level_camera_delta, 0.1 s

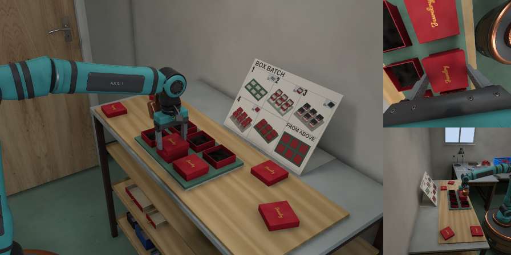R -69 697 1101, 0 100 0, -83 0 -56, 87. Camera 780, 0 50 86, 100 0 0

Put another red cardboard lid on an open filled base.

R500513499500500500499
